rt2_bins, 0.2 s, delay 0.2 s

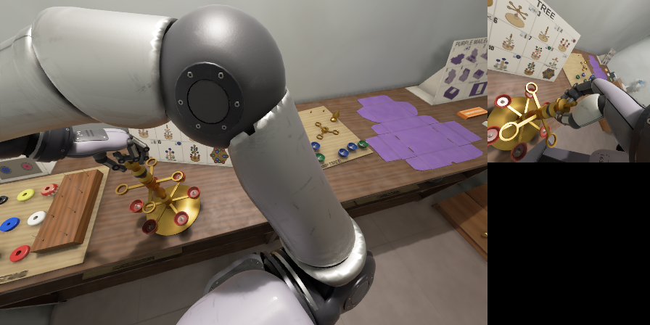R 414 64 275, 1 0 -100, 18 -98 0, 22, tips 12 21 104, 20 55 106, 5 56 105, -9 36 48. Base. Head -31 54. Camera 113 -38 558, 51 -30 -81, -51 -86 0

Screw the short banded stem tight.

0 128 128 128 128 129 210 157 128 125 128 128 131 128 128 131 128 128 128 128 128 128 128 128 128
